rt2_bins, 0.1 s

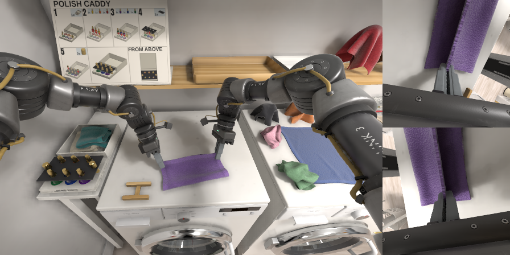R 546 -133 35, -43 21 -88, 90 18 -40, 3. L 515 92 35, -34 -30 -89, -90 -18 40, 3. Base. Head -3 41. Camera 134 -4 557, 75 -4 -66, -5 -100 0

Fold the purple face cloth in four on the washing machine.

0 130 128 126 128 128 128 243 130 128 126 128 128 128 255 128 128 128 128 128
